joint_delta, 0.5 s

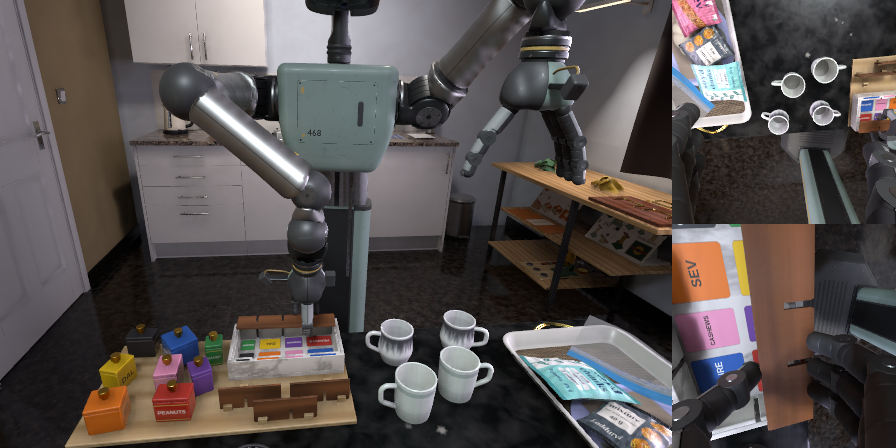R joints 97 7 -126 95 -58 17 -13, 427 -44 829, -24 -4 -97, -96 -15 24, 35, tips 0 -27 144, 23 27 147, 0 26 146, -23 26 146. L joints 144 28 -140 85 -78 47 -139, 567 293 1205, 0 0 -100, 0 -100 0, 126, tips 0 76 145, 23 -74 147, 0 -74 147, -23 -74 147. Torso joints 755. Base. Camera 1136 40 1322, -93 -3 -35, -4 100 2

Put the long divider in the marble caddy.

R493504498522500492499485t500505499i500497499m500496499r500496499 B500500500
